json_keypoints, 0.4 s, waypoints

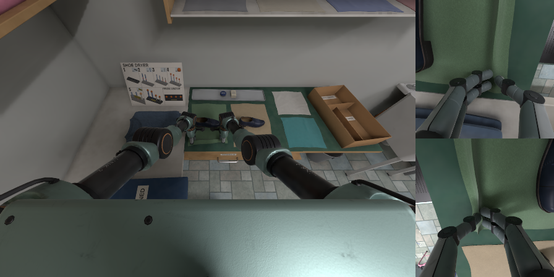R 581 -98 20, 8 0 -100, 100 0 8, 0, tips 0 -14 148, 12 1 147, -12 2 147. L 581 101 18, 8 0 -100, -100 0 -8, 3, tips 0 26 144, 12 5 144, -12 5 144. Base. Head 0 60. Camera 115 0 828, 50 0 -87, 0 -100 0
{"right": {"points": [571.0, -98.0, 139.5, 570.9, -97.6, 19.1, 590.8, -97.7, 20.8], "thumb": [0.0, -14.2, 147.5], "index": [11.5, 0.5, 146.9], "middle": [-11.5, 1.6, 147.3]}, "left": {"points": [571.7, 100.8, 137.8, 570.0, 100.9, 17.3, 593.0, 100.9, 19.1], "thumb": [0.0, 25.6, 143.8], "index": [11.5, 5.5, 143.7], "middle": [-11.5, 5.4, 143.7]}, "base": [0.0, 0.0, 0.000], "head": [0.000, 1.052]}

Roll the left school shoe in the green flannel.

{"right": {"points": [572.6, -99.0, 134.5, 573.8, -98.7, 14.1, 593.7, -98.7, 15.9], "thumb": [0.0, 15.8, 130.5], "index": [11.5, -19.5, 135.9], "middle": [-11.5, -19.4, 135.3]}, "left": {"points": [573.3, 100.5, 135.7, 574.0, 100.7, 15.2, 593.9, 100.7, 17.0], "thumb": [0.0, 1.8, 135.7], "index": [11.5, 18.6, 136.2], "middle": [-11.5, 18.6, 136.1]}, "head": [-0.002, 1.052]}
